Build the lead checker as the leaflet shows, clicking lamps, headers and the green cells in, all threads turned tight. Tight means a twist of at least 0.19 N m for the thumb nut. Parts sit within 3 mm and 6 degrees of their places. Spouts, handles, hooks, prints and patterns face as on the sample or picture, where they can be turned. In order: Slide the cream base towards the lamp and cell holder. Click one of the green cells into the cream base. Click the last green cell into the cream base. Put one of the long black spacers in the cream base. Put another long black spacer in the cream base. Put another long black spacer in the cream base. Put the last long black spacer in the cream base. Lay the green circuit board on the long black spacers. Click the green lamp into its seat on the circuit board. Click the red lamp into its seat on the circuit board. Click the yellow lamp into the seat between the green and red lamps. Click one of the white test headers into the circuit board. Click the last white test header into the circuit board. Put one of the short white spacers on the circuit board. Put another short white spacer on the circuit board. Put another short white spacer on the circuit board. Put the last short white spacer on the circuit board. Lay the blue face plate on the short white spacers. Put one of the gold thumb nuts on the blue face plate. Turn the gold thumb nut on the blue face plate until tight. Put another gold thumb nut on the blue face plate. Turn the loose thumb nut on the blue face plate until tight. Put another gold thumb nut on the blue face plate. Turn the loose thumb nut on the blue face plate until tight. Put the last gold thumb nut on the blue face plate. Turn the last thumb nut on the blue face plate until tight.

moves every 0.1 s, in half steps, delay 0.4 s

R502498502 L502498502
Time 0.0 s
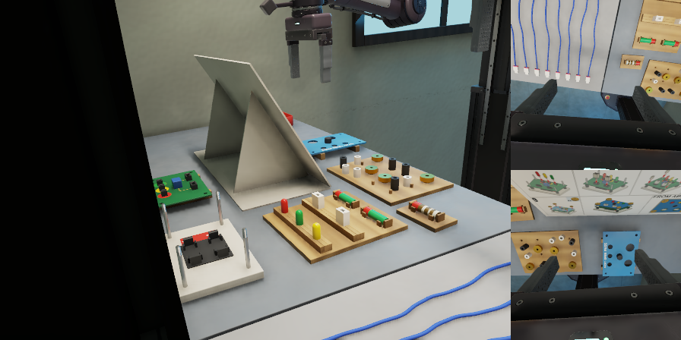C521 R528531462500600500458500591110e597498515 L573514356500600500458500591110e634400353

hold
L502500500500502502500
L504502496498504504500
L507502490496506506500
L507504484495508508500
L509506481493510510500e529518492
L512510477491512509500e535522491
L514512475491516511500e539524493
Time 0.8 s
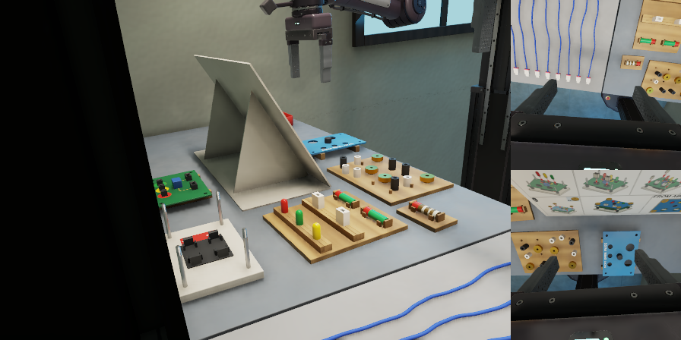C521 R528531462500600500458500591110e597498515 L573515355499600500459500591110e635400353

R500500504 L514514473489516513500e542524495
L516514473487516513500e550530496
L518514473485516515500e556536498
L520518473481516515500e560542500
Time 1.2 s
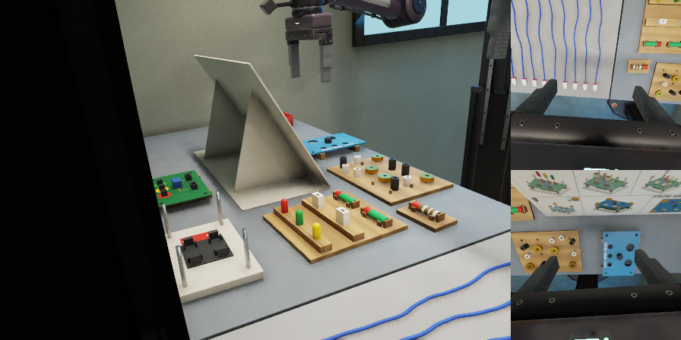C521 R528531462500600500458500591110e597498515 L575517351492600495466502594110e642404351

L518518475481512515500e560546504
L518518477481508515500e561550510
L516520479481504515500
L515520481481498515500
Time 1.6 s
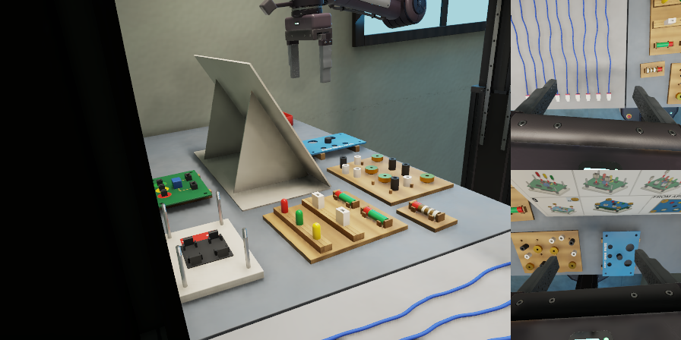C521 R527531462500600500458500591110e597498515 L578520344481597488478507597110e654411350

L515520483481490517500
L517520487483484517500e558570534
L519522493487480515500e549572540
L518524499489476511500e541580545
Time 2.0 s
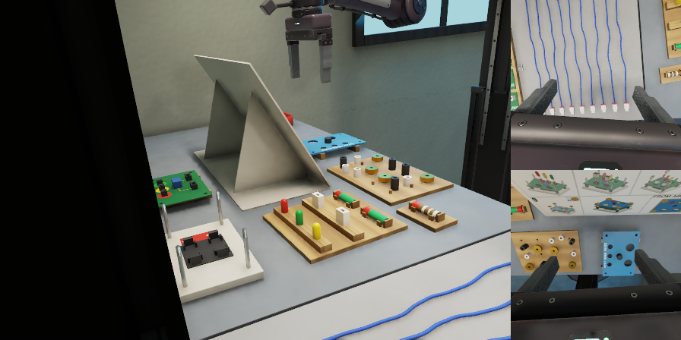C521 R528531462500600500458500591110e597498515 L582525338469592476483519597110e668422353

L518526505489474509500e534582551
L519530515493472508500e530584558
L522532526498470504500e521584564
L521534538500470500500e513584567
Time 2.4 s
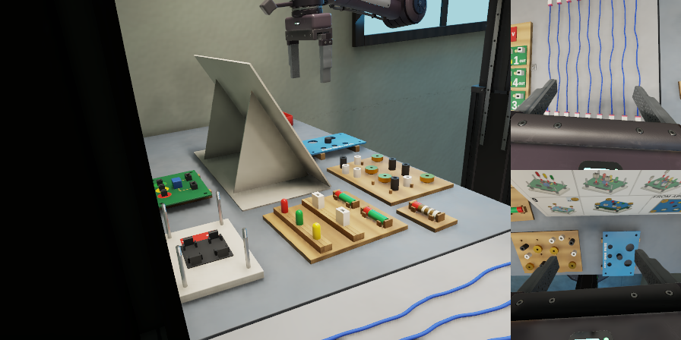C521 R527531462500600500458500591110e597498515 L585530335462584462470528591110e682438360

L518536549504470498500e505580569
L516536561508472497500e497576572
L511534571513474493500e489572573
L504532581517476491500e481566573
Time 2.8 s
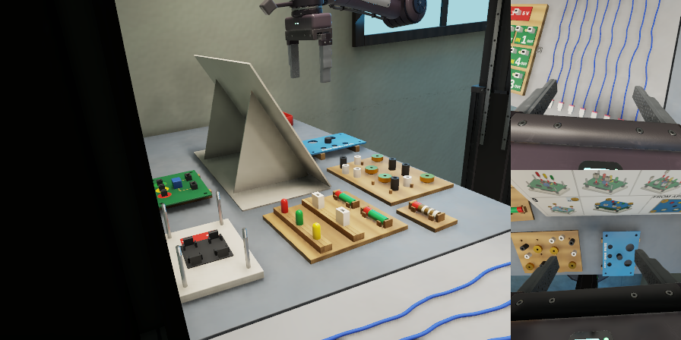C521 R527531462500600500458500591110e597498515 L589537337468580450450530581110e689457373

L498528588521478493500e475560570
R502500502 L495524594523482494500e473554570
L491518596525486492500
L485512595527488494500
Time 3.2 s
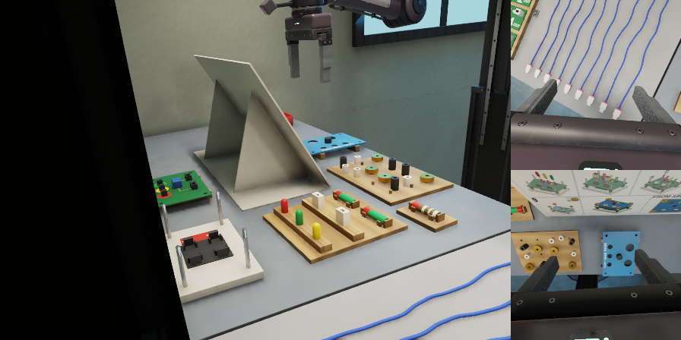C521 R527531462500600500458500591110e596498515 L593546350482584450434528570110e689473389

L483506595527490494500
L481500591526492496500
L480496587524494496500e464524552
L480492579522496498500e465520540
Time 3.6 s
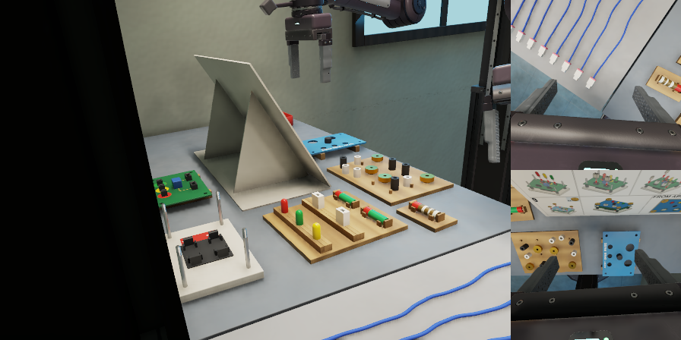C521 R527531462500600500458500591110e596498515 L591551370493593463426520564110e683485404

L481492571520498499500e469516538
L484490561518498499500e473512534
L486490549514498499500
L489492535512500499500
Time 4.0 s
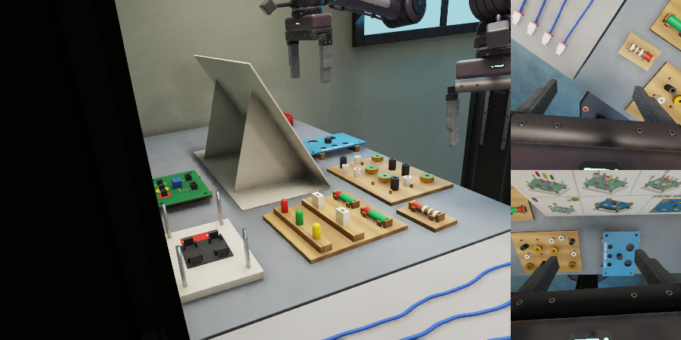C521 R528531462500600500458500591110e596498515 L587552390499598482423510563110e676492417

L494494524508500501500
L497496514504500500500
L500498506
hold
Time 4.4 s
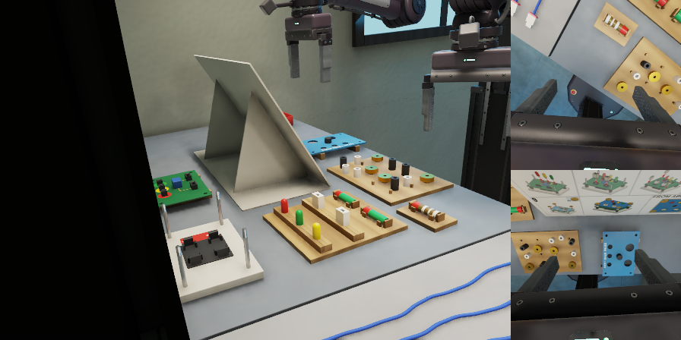C521 R527531462500600500458500591110e597498515 L583550403500600496422502562110e671494424

hold
hold
L502498502
hold
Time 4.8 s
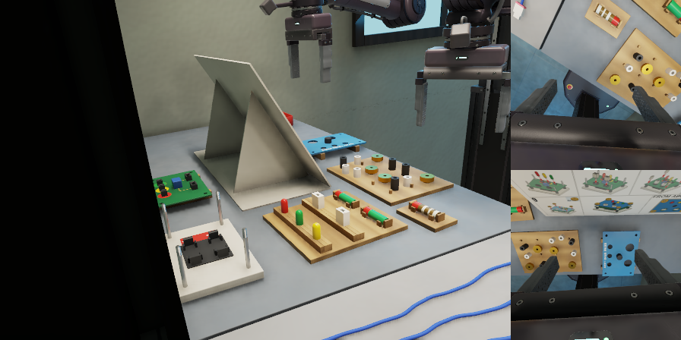C521 R527531462500600500458500591110e597498515 L582549406500600500422500563110e670495426

L504498502
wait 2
L511500483500500500460
L521506459
L533516434
L544526415
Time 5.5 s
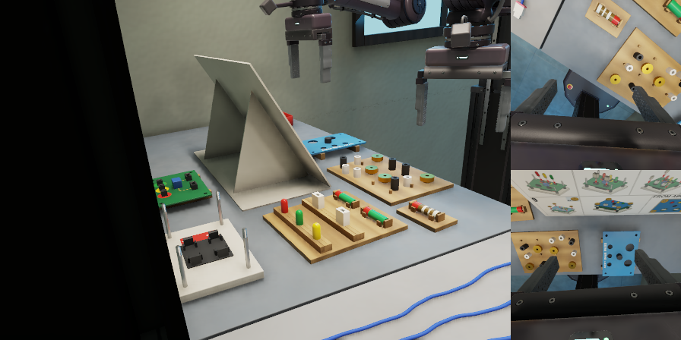C521 R527531462500600500458500591110e597498515 L582549406500600500422500562110e670494426

L551534405
L551536403
L549536403
L547534409
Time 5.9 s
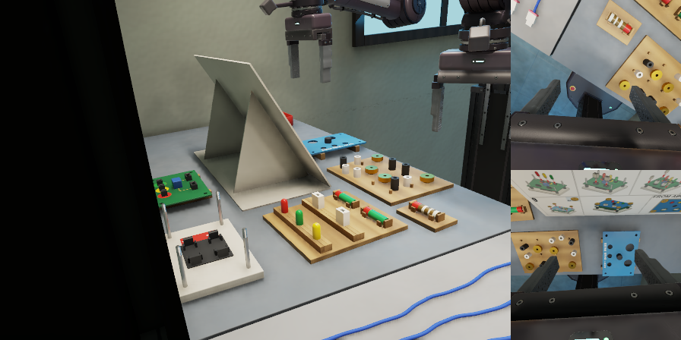C521 R527531462500600500458500591110e597498515 L586551398500600500422500563093e670494432

L537524431
L525512454
L514504479
L504498494
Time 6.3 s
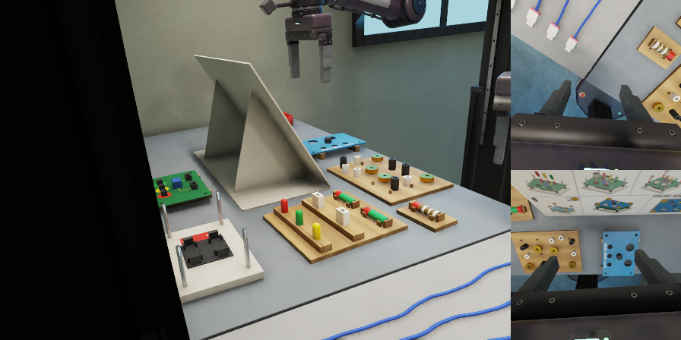C521 R527531462500600500458500591110e597498515 L597559376500600501422500562070e661495440

hold
L500498502
hold
hold
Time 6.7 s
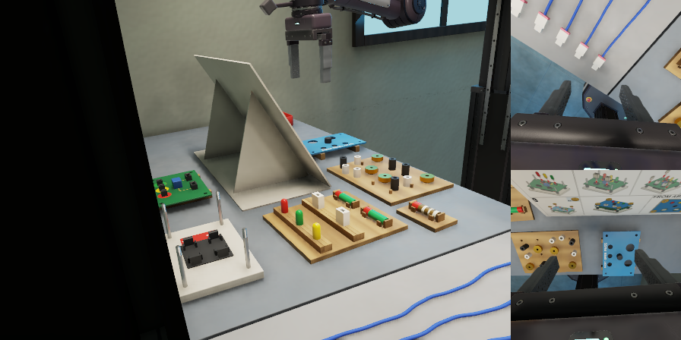C521 R527531462500600500458500591110e597498515 L602563365500600501422500563070e654497439

B501500497
B505500487
B510501473
B516501459
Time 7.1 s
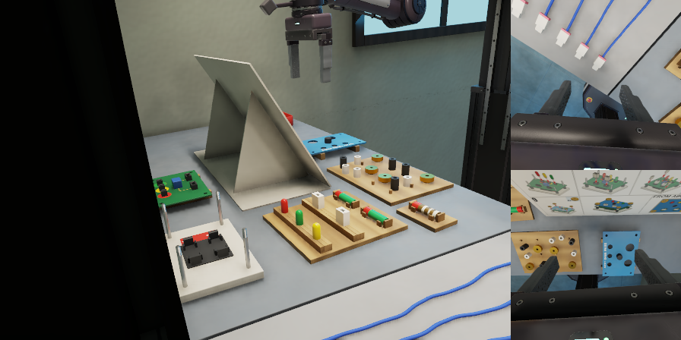C521 R527531462500600500458500591110e597498515 L602563365500600500422500562070e655497438

B520501448
B524501439
B526502432
B527501429
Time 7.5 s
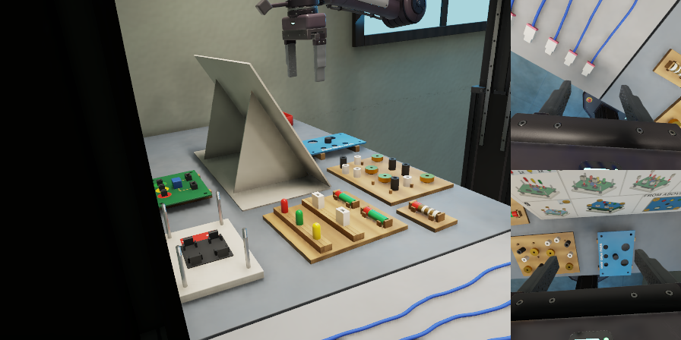C521 R525531467500600500463500593110e596498515 L594563366500600500426500567070e651497437

B527501428
B527501431
B525501435
B521501444
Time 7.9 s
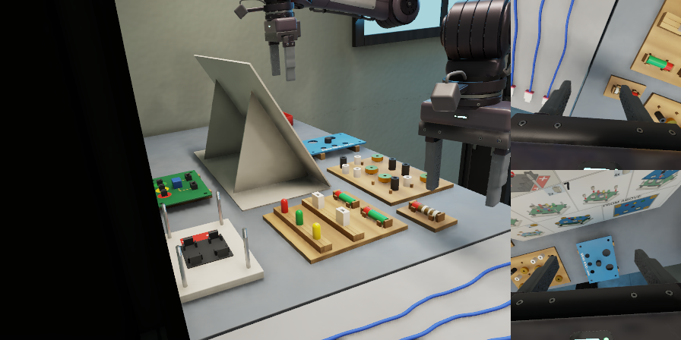C521 R513532484500600500482500598110e593498518 L562563371500600500440500580070e633497430

B517501454
B513501467
B507500480
B502500493
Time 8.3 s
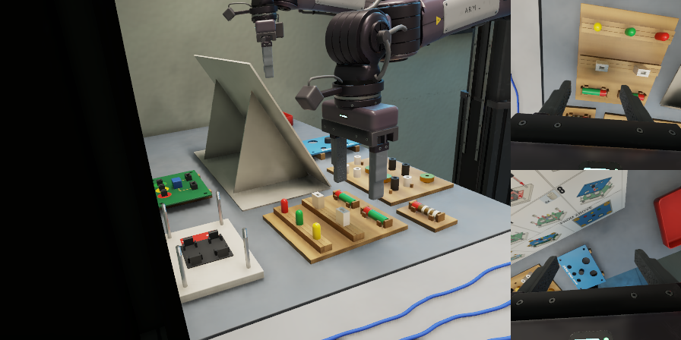C521 R506532505500600500502500600110e592498521 L530563385500600500458500591070e612497427

hold
hold
hold
hold
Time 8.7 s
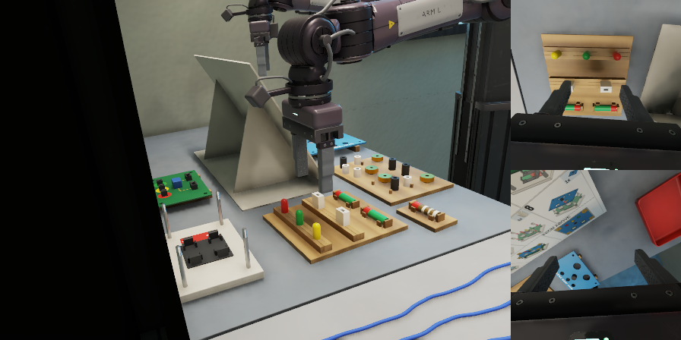C521 R504532514500600500511500599110e591498523 L518563392500600500466500594070e601497428

hold
hold
hold
hold
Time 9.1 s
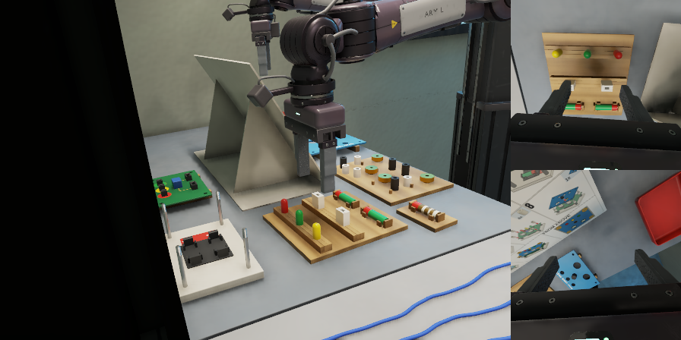C521 R505531514500600500511500599110e591498523 L518563392500600500466500594070e601497427

hold
L486494493
L465488483
L440486470
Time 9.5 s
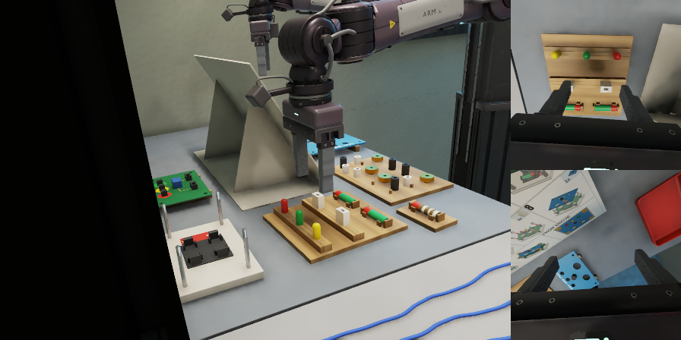C521 R504531514500600500511500599110e591498523 L518563392500600500466500594070e601497427

L421486458
L409488451
L407490451
L411494453
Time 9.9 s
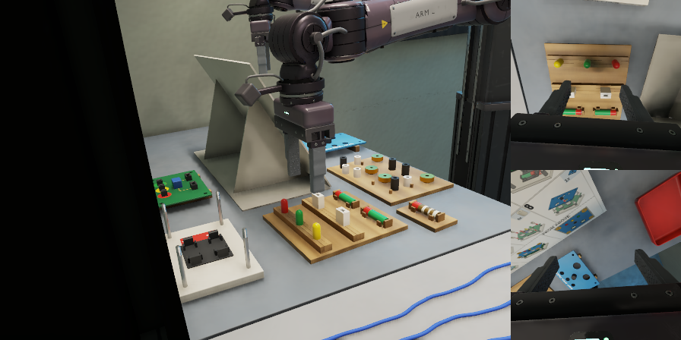C521 R505531514500600500511500599110e591498523 L513561390500600500466500594070e597498426

L419496456
L438498467500498502500
L461500481
L484500493
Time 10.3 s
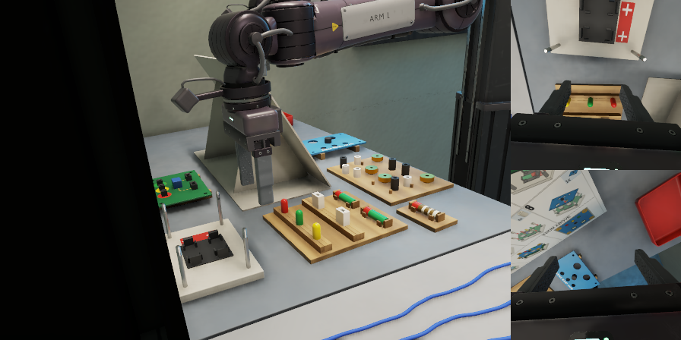C521 R504531514500600500511500599110e591498523 L492559379501600500466500594070e577499417

L498496500
hold
L502498502
hold
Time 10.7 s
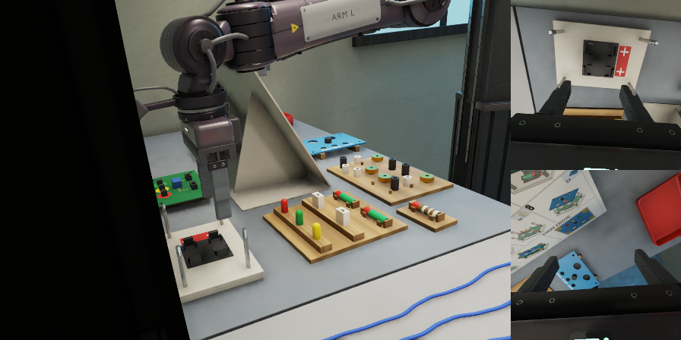C521 R504532514500600500511500599110e591498523 L480560373500600501465500594070e562495411

L502502502
L502514502
L500532504
L498554506498500500500
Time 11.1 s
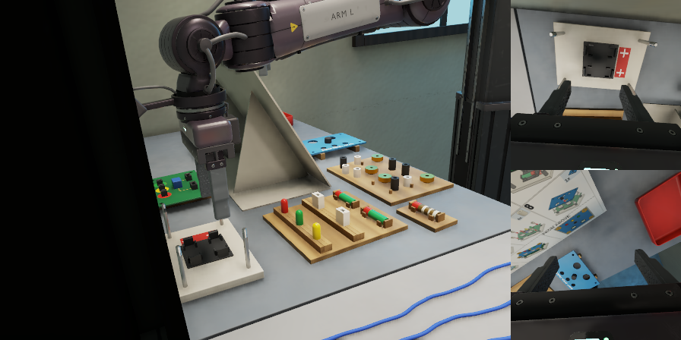C521 R505531514500600500511500599110e591498523 L480560373500600500465500594070e562495411

L497568508498500500494
L500558506
L500538502
L502516500
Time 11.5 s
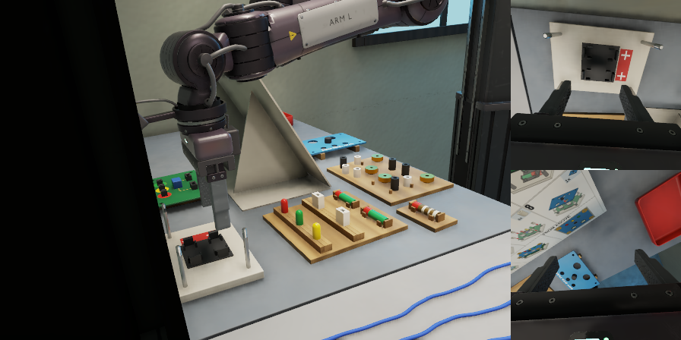C521 R504531514500600500511500599110e591498523 L479565373500600500465500594070e561495411

L504502502
hold
L502498502500500500460
L502498502500500500460
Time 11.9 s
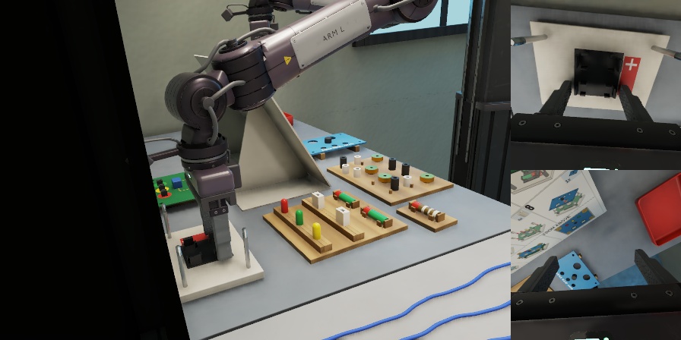C521 R504531514500600500511500599110e591498523 L479577374500600500465500594064e557493410

L502498502500500500490
L502498502500500500490
L502498502500500500490
hold
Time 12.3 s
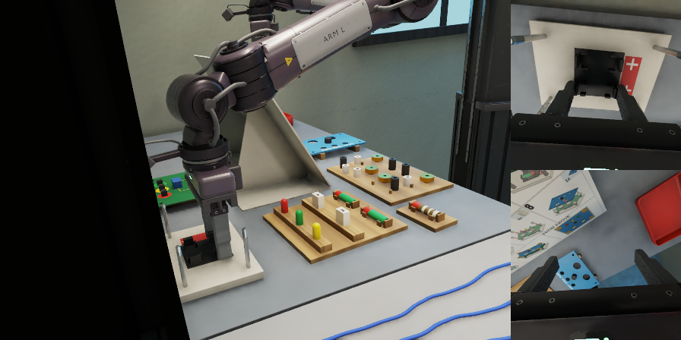C521 R505531514500600500511500599110e591498523 L479577374500600500465500594059e557493410

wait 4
L514498503
L526498506
L537498509
L545496509
L551496512500500496500
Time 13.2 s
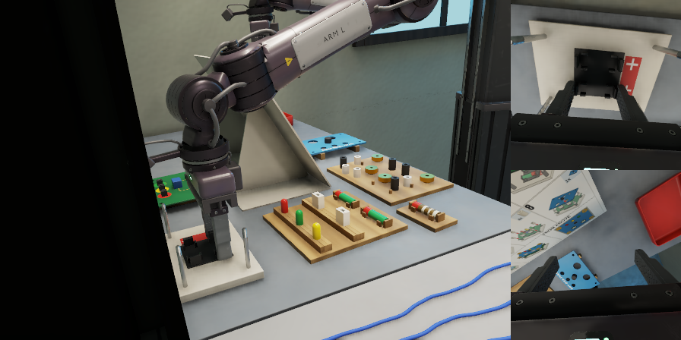C521 R504531514500600500511500599110e591498523 L479577374500600500465500594059e557493410

L549496510
L546496507
L540496507
L522496502
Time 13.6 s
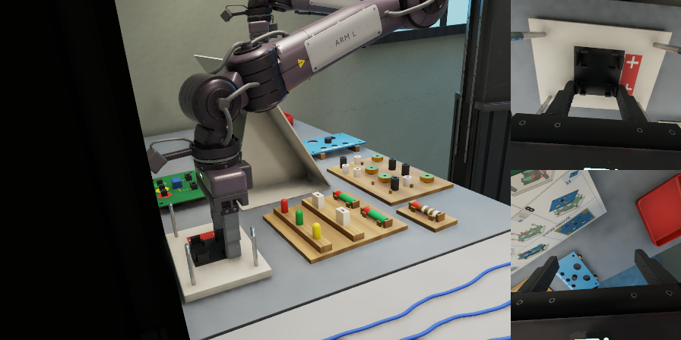C521 R504532514500600500511500599110e591498523 L483577375499600500466500594059e563495412

L506496498
L502496498
hold
hold
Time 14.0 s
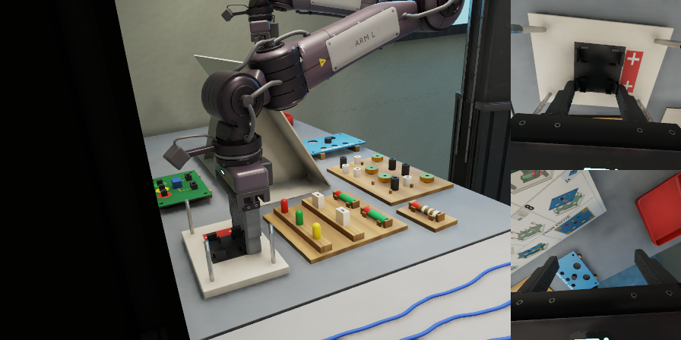C521 R504531514500600500511500599110e592498523 L490577376499600500466500594059e569497415

hold
L502496498500498500510
L502496498500498500506
hold
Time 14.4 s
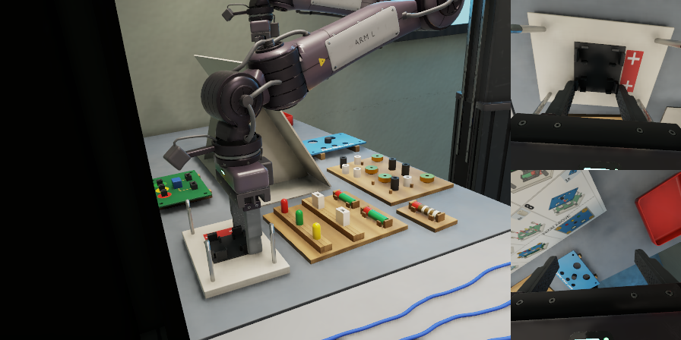C521 R505531514500600500511500599110e591498523 L490577376500600500466500594059e569497414

hold
L502494500
L502478502
L502458502
L504438504
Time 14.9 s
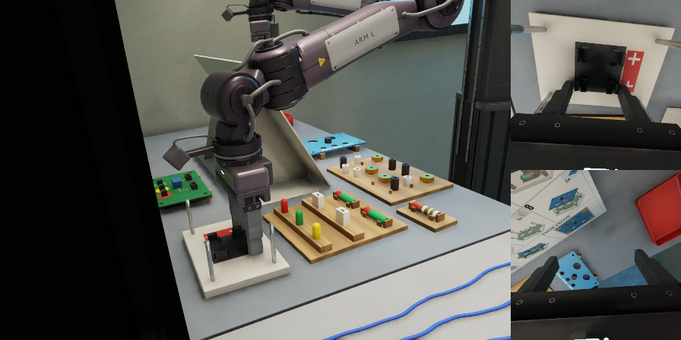C521 R504531514500600500511500599110e591498523 L490577376500600500466500594069e569497414

L506426504500502500500
L510432507500514498500
L519448513500528498461
L544472531500548500500
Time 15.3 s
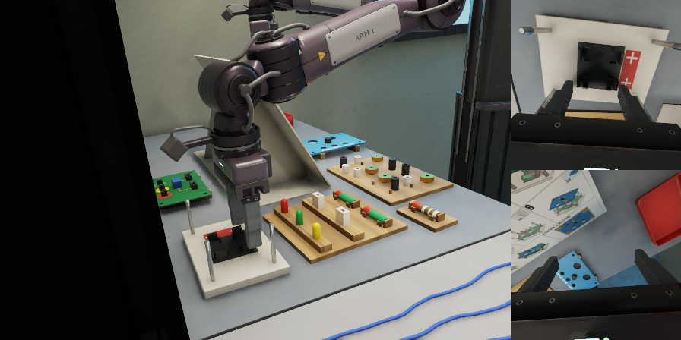C521 R504532514500600500511500599110e591498523 L489573375500600500465500594065e570497414

L569490547500566500500
L588506561500578500500
L596518565500584500500
L596526565500586500500
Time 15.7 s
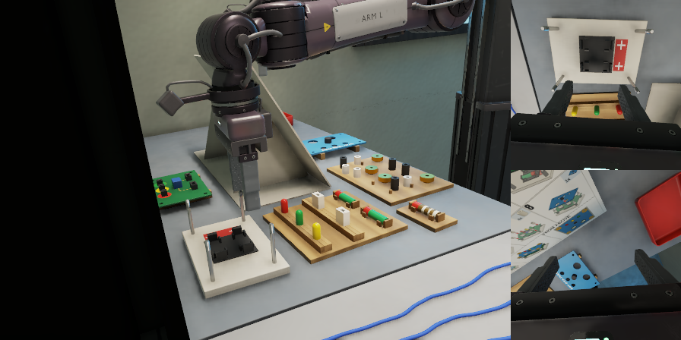C521 R504531514500600500511500599110e591498523 L492559377500600500476500597065e574498415

L592530563500586498500
L588534561500584498500
L582532556502578500500
L565524545502560500500
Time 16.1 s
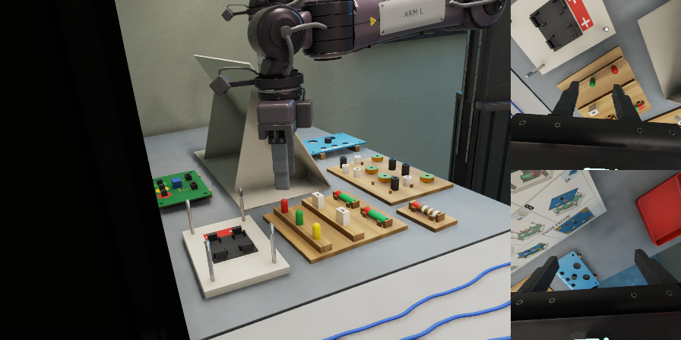C521 R505531514500600500511500599110e591498523 L509559389500600499532501595041e593498423

L544514529502540498500
L521506514500520498500
hold
hold
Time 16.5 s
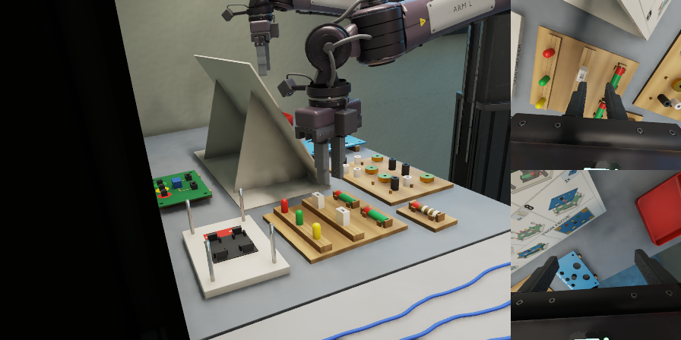C521 R504531514500600500511500599110e591498523 L528567402500600499582501557026e613493424

hold
L502520500
L502540500502500502495
L502548500
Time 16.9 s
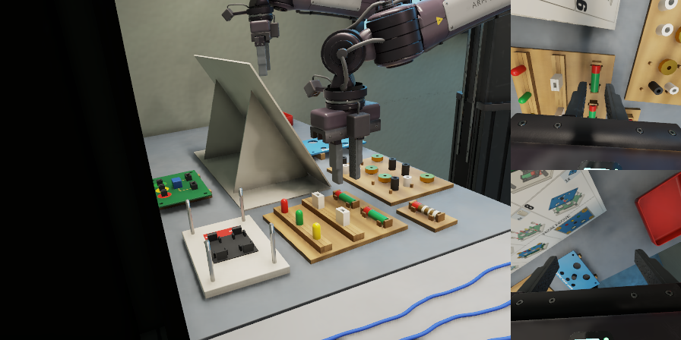C521 R504531514500600500511500599110e591498523 L534569406501600499592500540026e618491420

L500542500
L502524500500498500500
L502506500
hold
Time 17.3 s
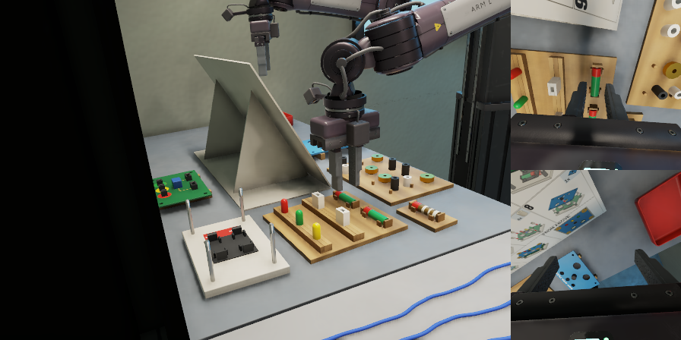C521 R505531514500600500511500599110e591498523 L534573406500600500592500540026e618491418

L502498502500500502479
hold
hold
hold
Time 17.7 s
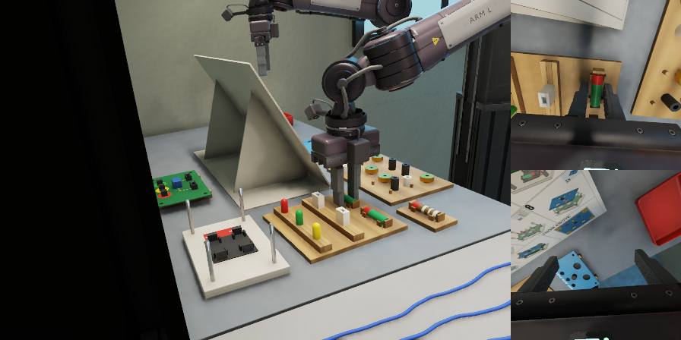C521 R504531514500600500511500599110e591498523 L534579405500600500591500541021e616492414

hold
hold
L502478502
L502458502
L500452500
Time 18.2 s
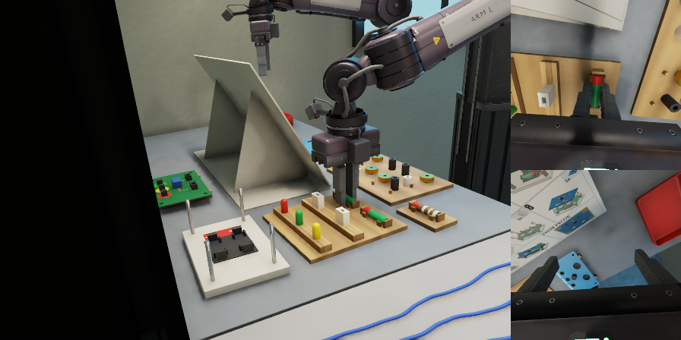C521 R504531514500600500511500599110e591498523 L534579406499600500591500541013e617491414

L496454496
L475458484500502500500
L450464470
L427468455500502498500
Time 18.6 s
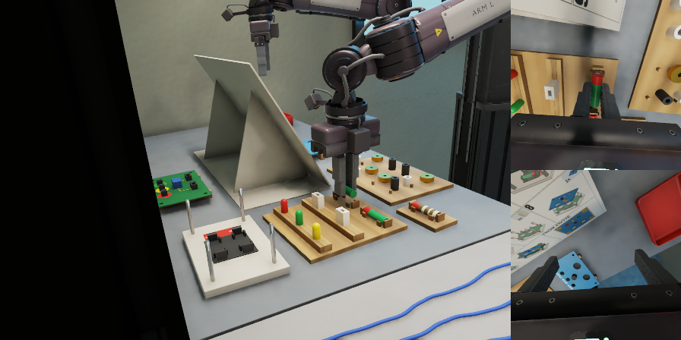C521 R504531514500600500511500599110e591498523 L534573406499600500591501541013e618491417

L412470443500504498500
L404474439
L404476437498502502500
L406480435498504502500
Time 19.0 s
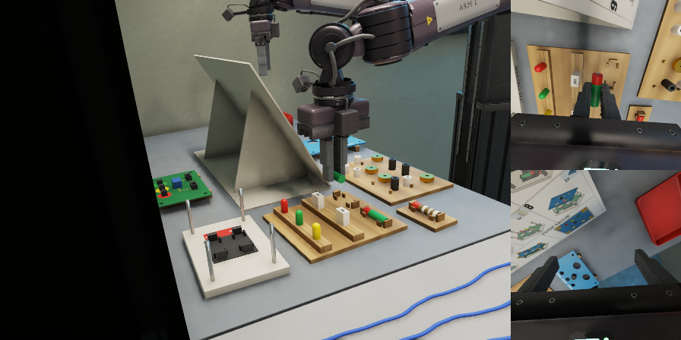C521 R505531514500600500511500599110e591498523 L526565401499600501592500540013e611494424

L406486437
L406492439500502502500
L414500444500504502500
L437506457
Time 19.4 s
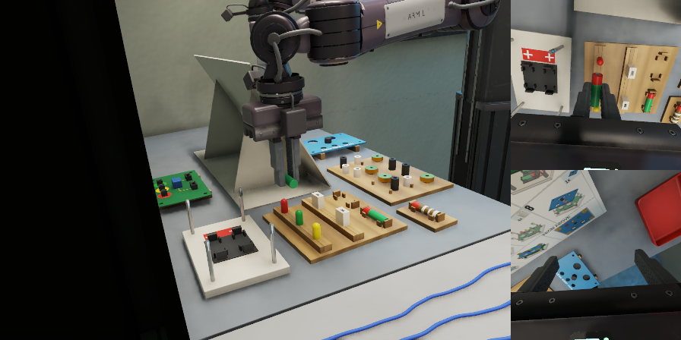C521 R504532514500600500511500599110e591498523 L504560387500600501593500538013e588499422

L460508475
L483504491
hold
L504498502498500500500
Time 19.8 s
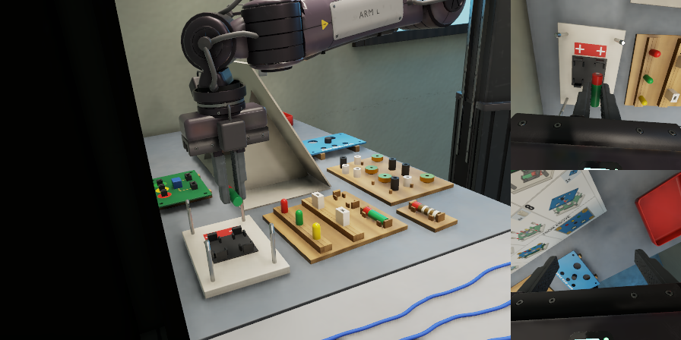C521 R504532514500600500511500599110e591498523 L484560374500600501594500535013e567496409

hold
hold
L494502500
L488506499500502500500
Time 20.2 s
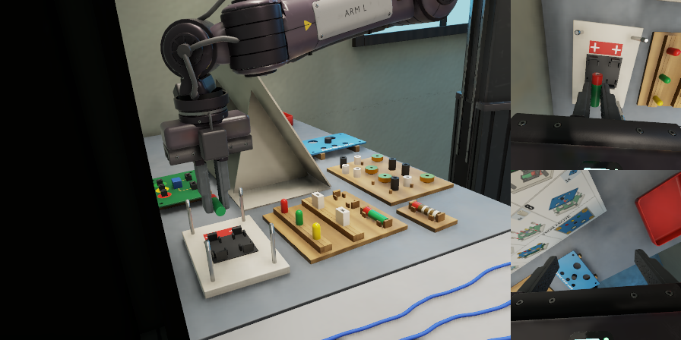C521 R505531514500600500511500599110e591498523 L480561372500600501594500535013e562494404

L492514501
L498524502
L502536502
L504544502
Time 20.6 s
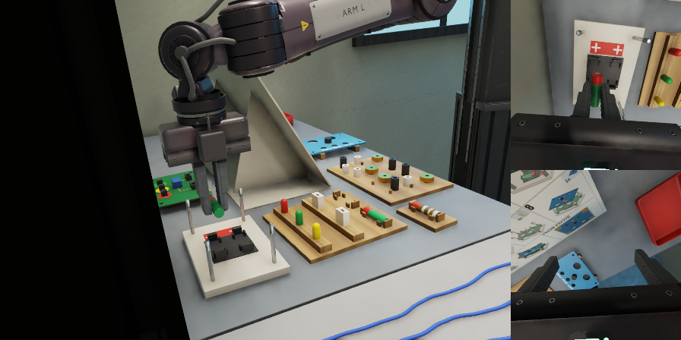C521 R504531514500600500511500599110e591498523 L479561372500600500594500535013e561493403

L504542500
L502534500
L502526502
L502520502
